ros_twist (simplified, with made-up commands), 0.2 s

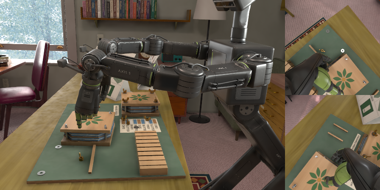R 646 4 150, 22 61 -76, 5 -79 -62, 60, tips 15 10 124, 21 84 125, 4 84 125, -13 84 121, -27 87 109. L 665 189 156, 6 -76 -65, -23 -64 73, 71, tips 15 12 123, 15 -105 124, 6 -43 76, -10 -40 69, -21 -38 62. Base. Camera 547 1094 508, -10 -95 -31, -99 10 2

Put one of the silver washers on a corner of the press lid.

right_twist: {linear: {x: 0.000, y: 0.000, z: 0.000}, angular: {x: 0.00, y: 0.00, z: 0.00}}
right_gripper: {position: 0.060}
right_thumb: {thumb_x: 0.000, thumb_y: 0.000, thumb_z: 0.000}
right_index: {index_x: 0.000, index_y: 0.000, index_z: 0.000}
right_middle: {middle_x: 0.000, middle_y: 0.000, middle_z: 0.000}
right_ring: {ring_x: 0.000, ring_y: 0.000, ring_z: 0.000}
right_little: {little_x: 0.000, little_y: 0.000, little_z: 0.000}
left_twist: {linear: {x: 0.000, y: 0.000, z: 0.000}, angular: {x: 0.00, y: 0.00, z: 0.00}}
left_gripper: {position: 0.071}
left_thumb: {thumb_x: 0.000, thumb_y: 0.000, thumb_z: 0.000}
left_index: {index_x: 0.000, index_y: 0.000, index_z: 0.000}
left_middle: {middle_x: 0.000, middle_y: 0.000, middle_z: 0.000}
left_ring: {ring_x: 0.000, ring_y: 0.000, ring_z: 0.000}
left_little: {little_x: 0.000, little_y: 0.000, little_z: 0.000}
cmd_vel: {linear: {x: 0.000, y: 0.000}, angular: {z: 0.00}}
